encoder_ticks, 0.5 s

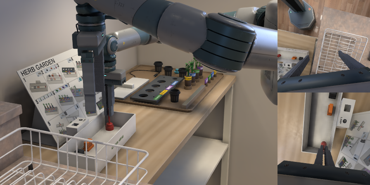R joints 81 25 -84 85 -98 92 -15, 670 -116 82, 0 -1 -100, 96 -27 0, 7. L joints 113 53 -95 87 103 -104 35, 624 400 332, 0 0 -100, 0 100 0, 128. Torso joints 722. Base. Camera 440 1409 697, 7 -94 -33, -100 -7 -2
2973,2330,1090,3016,929,3092,1882,7,3331,2647,968,3037,3221,867,2450,128,722,0,0,2048

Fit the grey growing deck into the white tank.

2977,2332,1095,3018,937,3096,1881,17,3331,2647,968,3037,3222,867,2450,128,722,0,0,2048
